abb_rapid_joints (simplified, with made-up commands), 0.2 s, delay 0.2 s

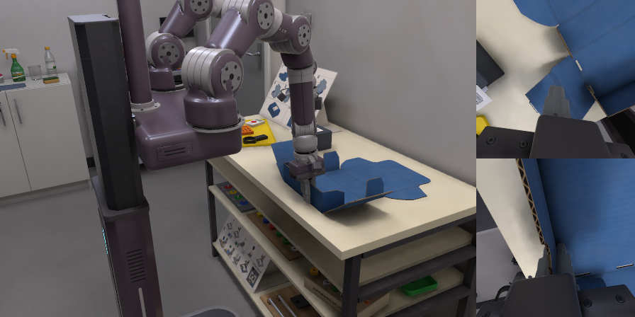R joints -23 48 51 74 -40 9 -25, 390 -75 20, 6 -8 -99, 100 -4 6, 7. L joints -5 39 46 58 7 32 -45, 533 138 143, 9 -7 -99, -69 -72 -1, 0. Torso joints 793. Base. Camera -245 -1011 635, 37 84 -39, 91 -41 -4
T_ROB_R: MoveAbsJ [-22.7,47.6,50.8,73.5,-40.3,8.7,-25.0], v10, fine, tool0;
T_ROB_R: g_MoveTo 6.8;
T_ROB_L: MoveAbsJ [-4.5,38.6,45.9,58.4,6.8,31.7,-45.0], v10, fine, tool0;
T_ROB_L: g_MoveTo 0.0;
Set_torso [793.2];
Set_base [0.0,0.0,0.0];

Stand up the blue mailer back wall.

T_ROB_R: MoveAbsJ [-22.5,47.7,50.6,73.7,-40.2,8.3,-25.3], v10, fine, tool0;
T_ROB_R: g_MoveTo 0.0;
T_ROB_L: MoveAbsJ [-8.4,54.4,36.0,43.9,1.0,36.8,-65.1], v400, fine, tool0;
